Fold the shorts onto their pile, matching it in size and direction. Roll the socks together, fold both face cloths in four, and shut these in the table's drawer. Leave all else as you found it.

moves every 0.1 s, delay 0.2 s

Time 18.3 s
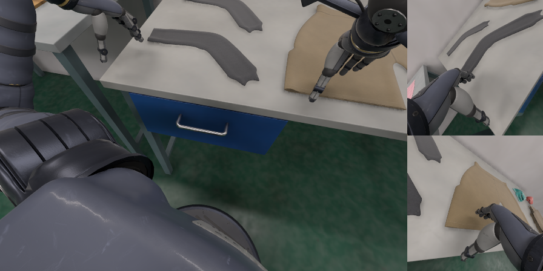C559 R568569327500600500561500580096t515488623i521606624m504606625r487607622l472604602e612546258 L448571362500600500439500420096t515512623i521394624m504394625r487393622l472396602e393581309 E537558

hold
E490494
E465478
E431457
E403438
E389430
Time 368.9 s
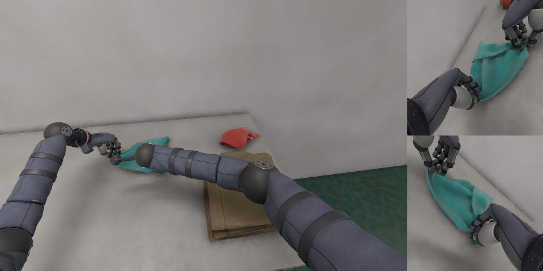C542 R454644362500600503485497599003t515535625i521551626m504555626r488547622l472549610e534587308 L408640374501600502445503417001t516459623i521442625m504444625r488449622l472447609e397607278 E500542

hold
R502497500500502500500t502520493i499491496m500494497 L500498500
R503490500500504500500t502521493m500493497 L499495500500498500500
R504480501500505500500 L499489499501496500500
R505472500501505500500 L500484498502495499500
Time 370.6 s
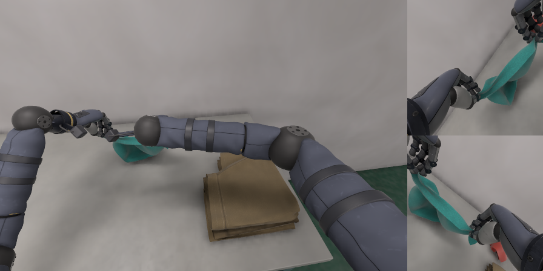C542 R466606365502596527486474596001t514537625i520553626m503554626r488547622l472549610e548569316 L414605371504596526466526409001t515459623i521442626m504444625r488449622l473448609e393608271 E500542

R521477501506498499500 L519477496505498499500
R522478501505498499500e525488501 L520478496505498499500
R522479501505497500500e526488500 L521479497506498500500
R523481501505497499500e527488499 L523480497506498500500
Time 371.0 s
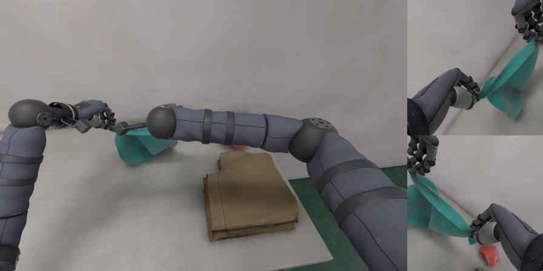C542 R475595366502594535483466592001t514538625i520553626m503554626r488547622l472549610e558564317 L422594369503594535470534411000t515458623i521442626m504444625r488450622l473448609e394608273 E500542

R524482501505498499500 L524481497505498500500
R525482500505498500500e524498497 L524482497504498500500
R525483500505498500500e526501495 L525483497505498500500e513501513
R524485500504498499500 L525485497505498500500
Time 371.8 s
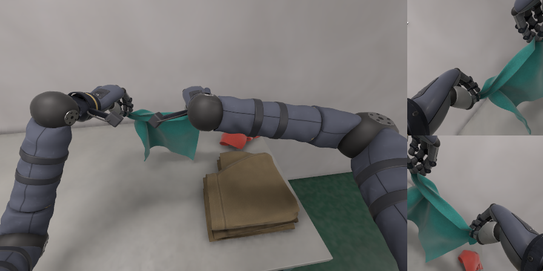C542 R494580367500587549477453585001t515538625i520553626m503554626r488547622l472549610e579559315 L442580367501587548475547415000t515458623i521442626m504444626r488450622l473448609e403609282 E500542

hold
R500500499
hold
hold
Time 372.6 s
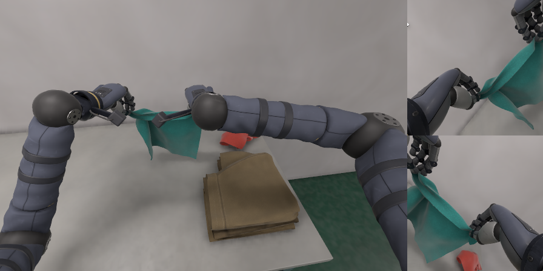C542 R495580367500587549476452585001t515538625i520553626m503554626r488547622l472549610e582559314 L443579367501587549475547415000t515458623i521442626m504444626r488450622l473448609e404609283 E500542

hold
hold
hold
hold
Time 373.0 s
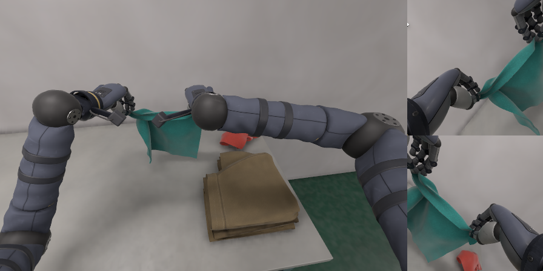C542 R495580367500587549476452585001t515538625i520553626m503554626r488547622l472549610e582559314 L443579367501587549475547415000t515458623i521442626m504444626r488450622l473448609e404609283 E500542

hold
hold
hold
hold
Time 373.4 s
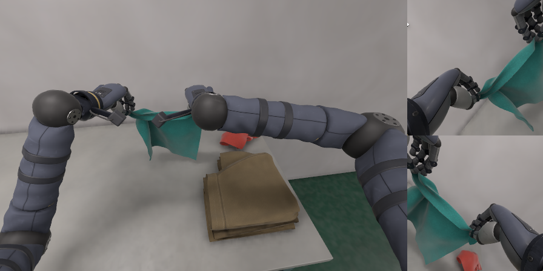C542 R495580367500587549476452585001t515538625i520553626m503554626r488547622l472549610e582559314 L443579367501587549475547415000t515458623i521442626m504444626r488450622l473448609e404609283 E500542

hold
hold
hold
hold
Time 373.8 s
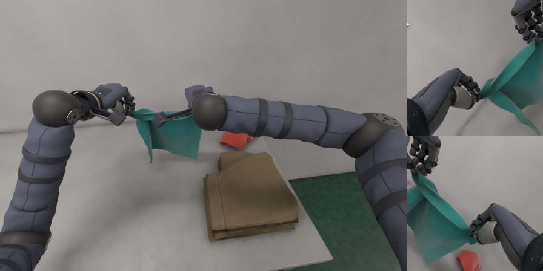C542 R495580367500587549476452585001t515538625i520553626m503554626r488547622l472549610e582559314 L443579367501587549475547415000t515458623i521442626m504444626r488450622l473448609e404609283 E500542

hold
hold
hold
hold
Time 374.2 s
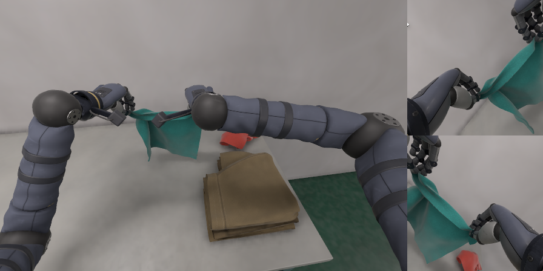C542 R495580367500587549476452585001t515538625i520553626m503554626r488547622l472549610e582559314 L443579367501587549475547415000t515458623i521442626m504444626r488450622l473448609e404609283 E500542

hold
hold
hold
hold
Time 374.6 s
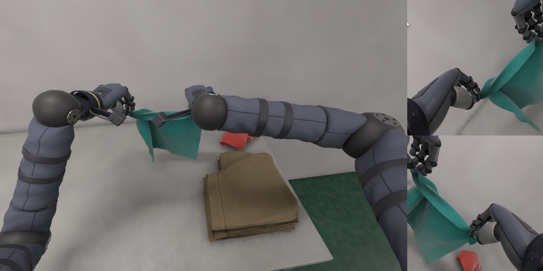C542 R495580367500587549476452585001t515538625i520553626m503554626r488547622l472549610e582559314 L443579367501587549475547415000t515458623i521442626m504444626r488450622l473448609e404609283 E500542

hold
hold
hold
hold
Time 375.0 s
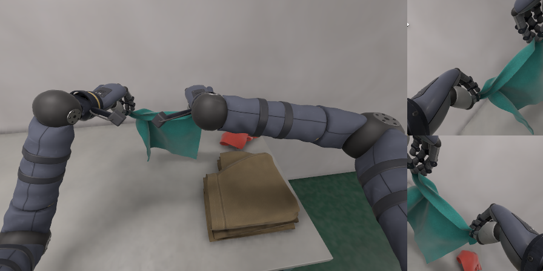C542 R495580367500587549476452585001t515538625i520553626m503554626r488547622l472549610e582559314 L443579367501587549475547415000t515458623i521442626m504444626r488450622l473448609e404609283 E500542

hold
hold
hold
hold
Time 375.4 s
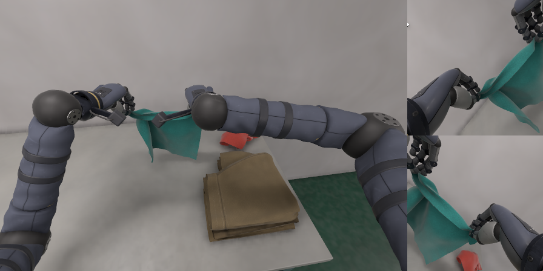C542 R495580367500587549476452585001t515538625i520553626m503554626r488547622l472549610e582559314 L443579367501587549475547415000t515458623i521442626m504444626r488450622l473448609e404609283 E500542

hold
hold
hold
hold
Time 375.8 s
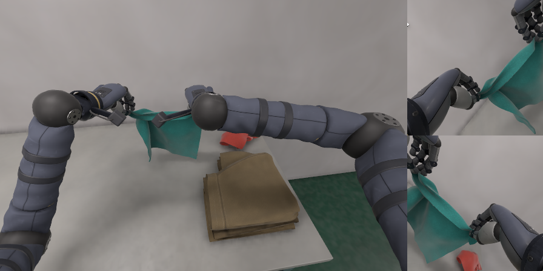C542 R495580367500587549476452585001t515538625i520553626m503554626r488547622l472549610e582559314 L443579367501587549475547415000t515458623i521442626m504444626r488450622l473448609e404609283 E500542

hold
hold
hold
hold
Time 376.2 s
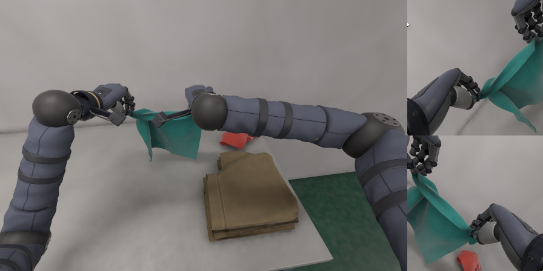C542 R495580367500587549476452585001t515538625i520553626m503554626r488547622l472549610e582559314 L443579367501587549475547415000t515458623i521442626m504444626r488450622l473448609e404609283 E500542

hold
hold
hold
hold
hold
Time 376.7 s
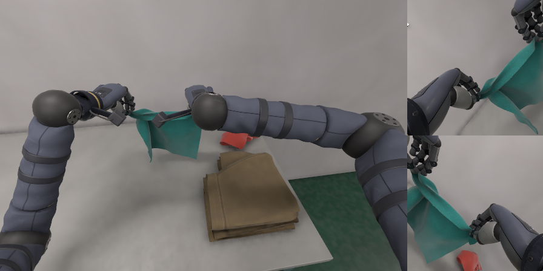C542 R495580367500587549476452585001t515538625i520553626m503554626r488547622l472549610e582559314 L443579367501587549475547415000t515458623i521442626m504444626r488450622l473448609e404609283 E500542

hold
hold
hold
B500500504
B500500513
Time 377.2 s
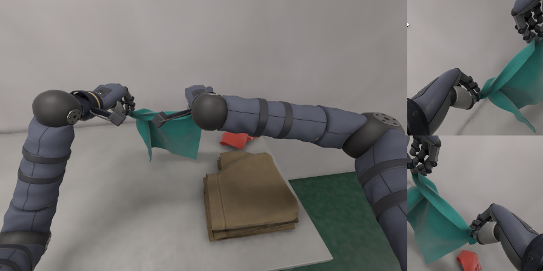C542 R495580367500587549476452585001t515538625i520553626m503554626r488547622l472549610e582559314 L443579367501587549475547415000t515458623i521442626m504444626r488450622l473448609e404609283 E500542

B500500526
R498500500 L498500500 B500500538
L497500499 B500500549
R498500499 B500500557
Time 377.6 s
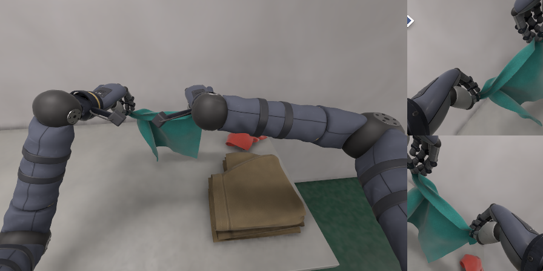C542 R495580367500587549476452585001t515538625i520553626m503554626r488547622l472549610e583559313 L443579367501587549475547415000t515458623i521442626m504444626r488450622l473448609e404609284 E500542

R499499499 B500500564
L499499499 B500500570
B500500574
R499500499 B500500575
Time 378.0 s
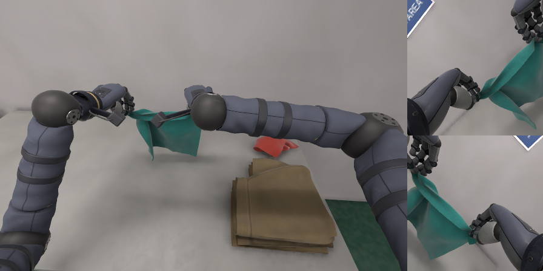C542 R495580367500587549476453585000t515538625i520553626m503554626r488547622l472549610e584559312 L443579367501587549475547415000t514458623i521442626m504444626r488450622l473448609e405609285 E500542

L499500500 B500500575
B500500573
Lt503488496 B500500569
B500500562
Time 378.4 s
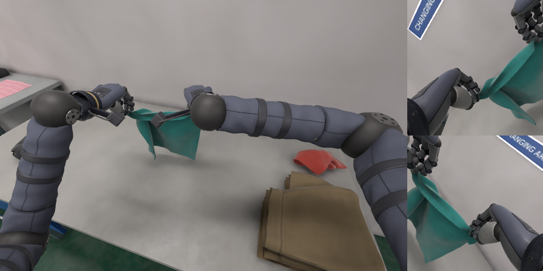C542 R494580367500587549476453585000t515538625i520554626m503554626r488547622l472549610e581559314 L442579367501587549475547415001t514458623i521442626m504444626r488450622l473448609e404609282 E500542

B500500554
R502499500 B500500545
L502499500 B500500535
B500500523
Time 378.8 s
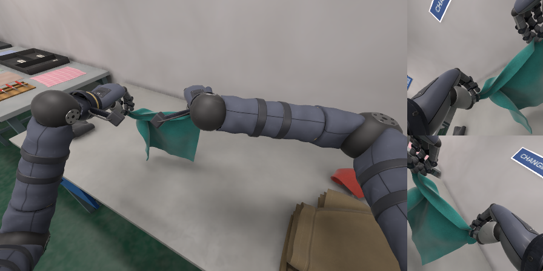C542 R494580367500587549476453585000t516538625i520554626m503553626r488547622l472549610e583559313 L442579367501587549475547416001t513458623i521442626m504443626r488450622l473448609e405609284 E500542

R502500500 B500500511
R503500500 L502500500
hold
hold
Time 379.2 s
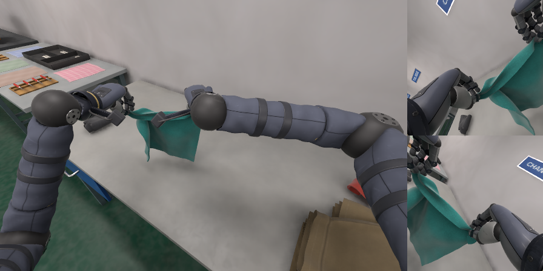C542 R495580367500587549476452585000t516538625i521554626m503553626r488547622l472549610e582559314 L443579367501587549475547416001t513458623i521442626m504443626r488450622l473448609e404609283 E500542

hold
hold
hold
R500499506 L499500506
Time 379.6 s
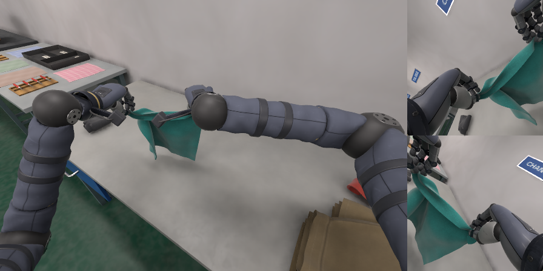C542 R495580367500587549476452585000t516538625i521554626m503553626r488547622l472549610e582559314 L443579367501587549475547415001t513458623i521442626m504443626r488450622l473448609e404609283 E500542

R499498513 L498500513
R497498521 L497500520
R497498526 L497500525
R498499528 L497500528
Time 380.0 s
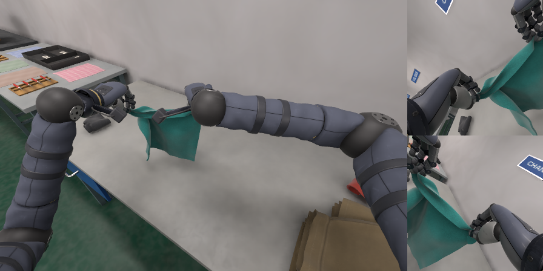C542 R495579370500587549476453585000t516538625i521554626m503553625r488547622l472549610e581559314 L442579370501587549475547415001t513458623i521442626m504443626r488450622l473448609e404608284 E500542

R499499529e493496502 L497499528501499500500
R499499529501499500500 L498499528
R500499529 L499499528
R501501529 L499500528
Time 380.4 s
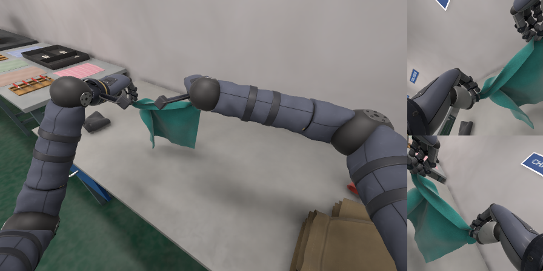C542 R493579382500587548476453585000t516538625i521554626m503553625r488547622l472549610e577558315 L441579382501587549476547415001t513458623i521442626m504443626r488450622l473448609e407605289 E500542

R502502529 L500502528
R503504528 L501504528
R503506527 L501506527
R503510527e490502501 L501510526
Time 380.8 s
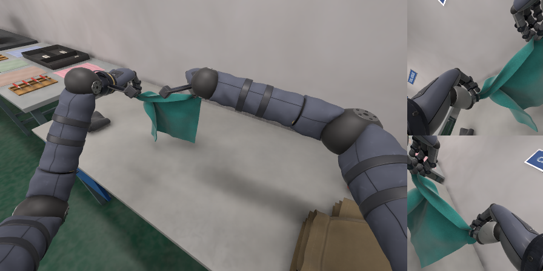C542 R493579396499587549476453585000t516538625i521554626m503553625r488547622l472549610e573558316 L441579396501587549476547415001t513458623i521442626m504443626r488450622l473448609e411600295 E500542

R504513523500500500500e491503501 L502513523
R508518511499500500500e500506500 L505518510499500500500
R511523498497500500500 L509521497497500500500
R514522491497500500500 L513522490497500500500
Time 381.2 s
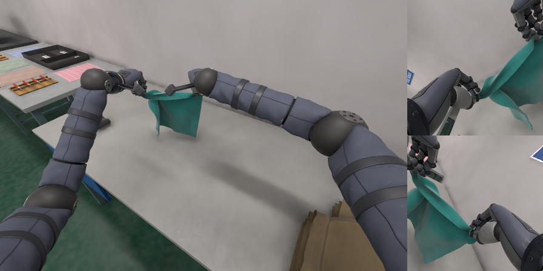C542 R495584406499588548476453585000t516538625i521554626m503553625r488547622l472549610e569559317 L442585406501588548476547415001t513458623i521442626m504443626r488450622l473448609e416598299 E500542

R516521488497500500500 L515521488497500500500
R517521487496500500500 L515519487497499500500
R517520487496500500500m501495498 L515519486496499500500
R517519485496500500500 L515519485496500500500
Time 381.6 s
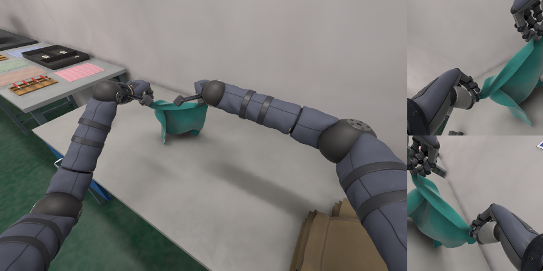C542 R500593403499589545475456587000t516538625i521554626m503553625r488547622l472549610e574564316 L447593403501590544476543413001t513458623i521443626m504443626r488450622l473448609e418602297 E500542

R516518484496500500500 L515518484496501500500
R516517483496500500500 L515517483496500500500
R515515483496500499500e518503493 L514515483496500500500
R512511486497500499500e513500495 L511511486
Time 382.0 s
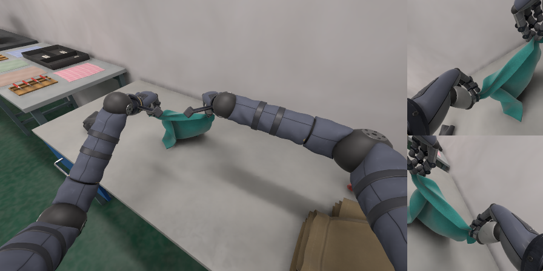C542 R507603395499592539475462589000t516538625i521554626m504553626r488547622l472549610e583568313 L455603395501592539476538411001t513459623i521443626m504443626r488450622l473448609e420608294 E500542

R509508491498500500500 L507507491498500500500
R505505495498500500500 L503504495
hold
hold
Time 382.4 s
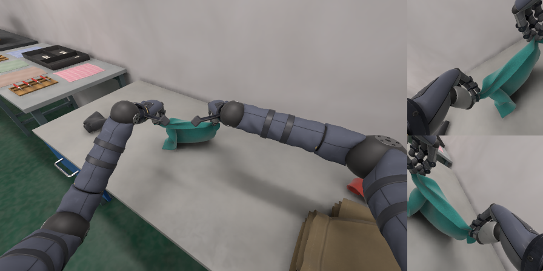C542 R512608390499594535475465591000t516538625i521554626m504553626r488547622l472549610e589570310 L459607390501594535476534409001t513459623i521443625m504443626r488450622l473448609e421612291 E500542

hold
hold
hold
L500500500
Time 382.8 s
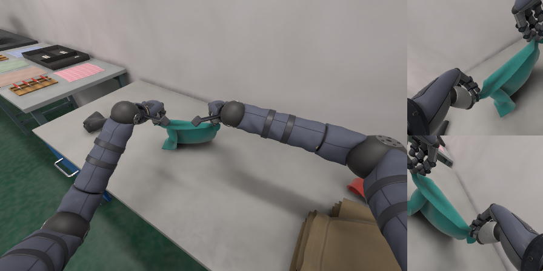C542 R512608390499594535475466591000t516538625i521554626m504553626r488547622l472549610e589570310 L459608390501594535476534409001t513459623i521443625m504443626r488450622l473448609e421612290 E500542

hold
hold
hold
hold
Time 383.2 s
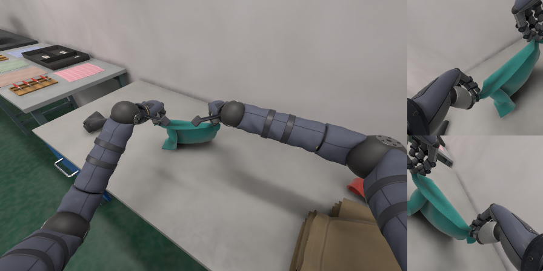C542 R512608390499594535475466591000t516538625i521554626m504553626r488547622l472549610e589570310 L459608390501594535476534409001t513459623i521443625m504443626r488450622l473448609e421612290 E500542

hold
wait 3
R503502495 L501502495499500500500
R505504490498500500500 L504504490498500501500
R508507485497501500500 L507507485497500501500
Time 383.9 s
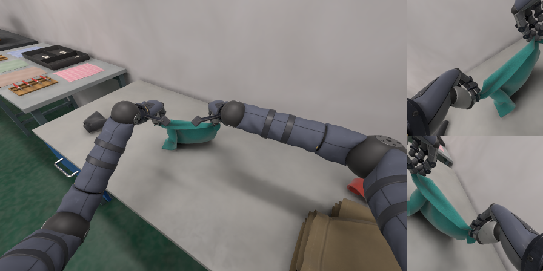C542 R512608390499594535475466591000t516538625i521554626m504553626r488547622l472549610e589570310 L459608389501594535476534409001t513459623i521443625m504443626r488450622l473448609e421612290 E500542

R509509481497500500500 L508509481497500500500
R509510480496500500500 L508511479496500500500
R509511480495500500500 L507511479496500500500
R509512480496500500500 L507512480496500500500
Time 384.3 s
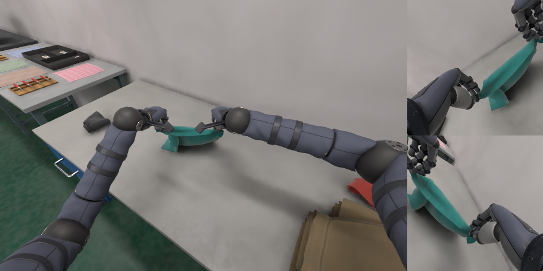C542 R515611382499595531476470592000t516538625i521554626m504553626r488547622l472549610e593572308 L462611382501595531476530408001t514459623i521443625m504443626r488450622l473448609e421615288 E500542

R508512479496500500500e512501493 L507513480495500501500
R508513480495500500500 L507513480495500501500
R508513480495500500500 L507513480496500500500
R507514480496500499500 L506513480496500500500
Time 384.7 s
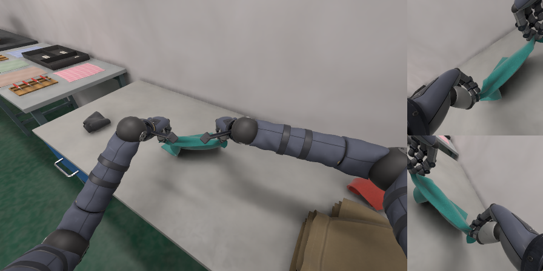C542 R519617373499597525476475594000t516538625i521554626m504553626r488547622l472549610e599573305 L466617373500597524476524406001t514459623i521443625m504444626r488450622l473448609e421618283 E500542

R506514481496500499500 L505514480495500500500
R506514481495500500500 L505515481496500500500
R506515480495500500500 L505515481496500500500
R506515480496500500500 L505515480496500500500
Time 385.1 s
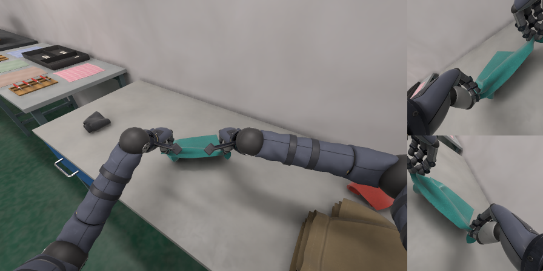C542 R522623364500598519475482595000t516538625i521554626m504553626r488547622l472549610e603575302 L469623364500598518476518405001t514459623i521443625m504444626r488450622l473448609e422622279 E500542

R505515480496500500500e507503494 L504515480496500500500
R505515481496500500500 L503515480495500500500
R504514481496500500500 L503515480495500501500
R504515480495500500500 L503514480496500501500
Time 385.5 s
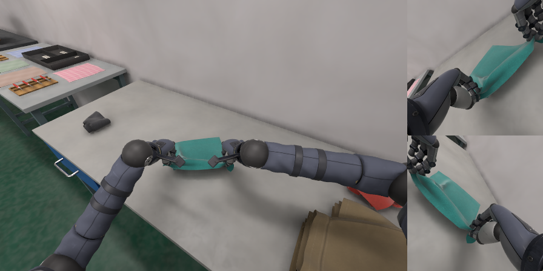C542 R524629356499599513476487596000t516538625i521554626m504553625r488547622l472549610e606577298 L471629355501599513476513404001t514459623i521443625m504444626r488450622l473448609e422625273 E500542

R504515480495500500500 L503515480496500500500
R504515480496500500500 L503515480496500500500
R503515480496500500500 L502514481496500500500
R502512484 L501511485497500500500
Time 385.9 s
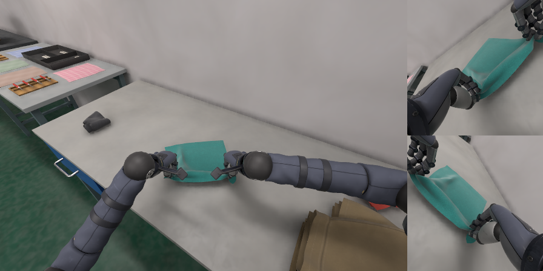C542 R525636347499600507476493597000t516538625i521554626m504553625r488547622l472549610e609580295 L473636346500600507476506403001t514459623i521443625m504444626r488450622l473448609e421628267 E500542

R501508490498500500500 L500508490498500500500
R501504495 L500504495
L499502498
hold
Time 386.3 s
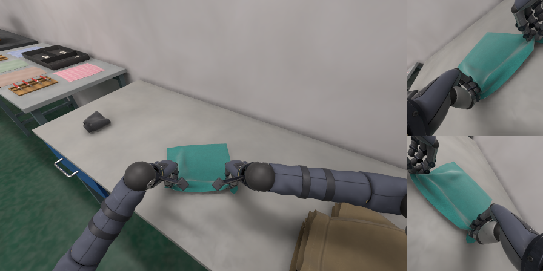C542 R526640341499600504476496597000t516538625i521554626m504553625r488547622l472549610e610583293 L473640341501600503476503403001t514459623i521443625m504444626r488450622l473448609e421630262 E500542

hold
hold
R500494501e501494502 L500494501
R500487501501500499500e501491503 L500487502501500501500
R500481502503500499500e501491503 L499480502503500501500
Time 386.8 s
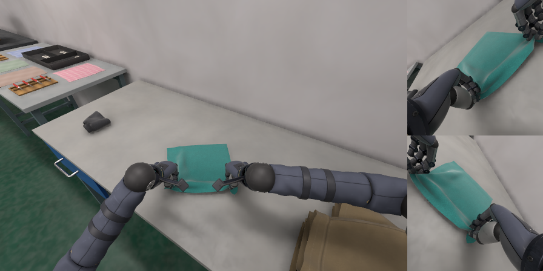C542 R526640340499600503476497597000t516538625i521554626m504553625r488547622l472549610e611583293 L473640340501600503476503403001t514459623i521443625m504444626r488450622l473448609e421630261 E500542

R500476503503500500500e502491502 L499476503504500500500
R500473503503500500500e503489502 L499473503504500500500
R500473503504500500500e503488502 L500473504503500500500
R501474504504500500500 L500473504503500500500
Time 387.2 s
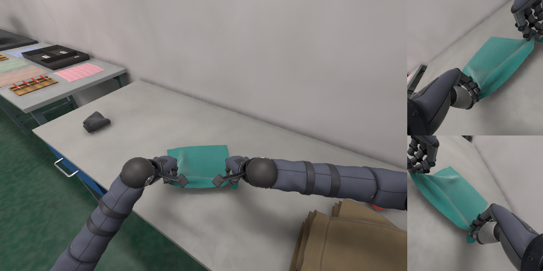C542 R526634341500600506476494597000t516538625i521554626m504553625r488547622l472549610e611579294 L473634341500600506476506403001t514459623i521443625m504444626r488450622l473448609e421629265 E500542

R501473504503500500500 L500473504504500500500
R500473504504500500500 L500473504504500500500
R500474504504500500500 L499473505504500500500
R500474505504500500500 L499473505504500500500
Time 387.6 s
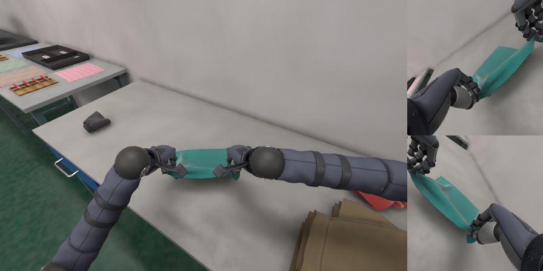C542 R526621343499599512476488596000t516538625i521554626m504553626r488547622l472549610e612574295 L473621343500599512476512404001t514459623i521443625m504444626r488450622l473448609e422626271 E500542

R500474505504500499500 L500473505504500500500
R500473506504500499500e499486504 L500474506504500500500
R500474506504500500500e500485503 L500474506504500500500
R500475506504500500500 L500474506504500500500
